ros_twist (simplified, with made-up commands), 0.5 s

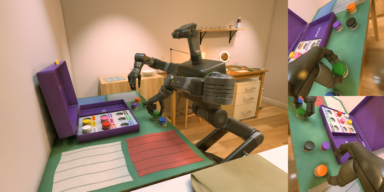R 411 -243 124, 0 0 -100, 71 70 0, 61, tips 15 9 124, 24 85 125, 6 85 125, -10 40 67, -22 39 60. L 383 63 39, 0 0 -100, -65 76 0, 34, tips 15 -22 124, 24 -71 125, 6 -71 125, -10 -40 58, -21 -39 53. Base. Camera 711 907 440, -28 -91 -31, -95 31 -4

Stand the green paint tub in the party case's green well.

right_twist: {linear: {x: 0.000, y: 0.000, z: 0.000}, angular: {x: 0.00, y: 0.00, z: 0.00}}
right_gripper: {position: 0.062}
right_thumb: {thumb_x: 0.000, thumb_y: 0.000, thumb_z: 0.000}
right_index: {index_x: 0.000, index_y: 0.000, index_z: 0.000}
right_middle: {middle_x: 0.000, middle_y: 0.000, middle_z: 0.000}
right_ring: {ring_x: 0.000, ring_y: 0.000, ring_z: 0.000}
right_little: {little_x: 0.000, little_y: 0.000, little_z: 0.000}
left_twist: {linear: {x: 0.009, y: 0.000, z: 0.100}, angular: {x: 0.00, y: 0.00, z: 0.00}}
left_gripper: {position: 0.019}
left_thumb: {thumb_x: 0.000, thumb_y: 0.000, thumb_z: 0.000}
left_index: {index_x: 0.000, index_y: 0.000, index_z: 0.000}
left_middle: {middle_x: 0.000, middle_y: 0.000, middle_z: 0.000}
left_ring: {ring_x: -0.002, ring_y: -0.003, ring_z: -0.003}
left_little: {little_x: -0.001, little_y: -0.002, little_z: -0.001}
cmd_vel: {linear: {x: 0.000, y: 0.000}, angular: {z: 0.000}}
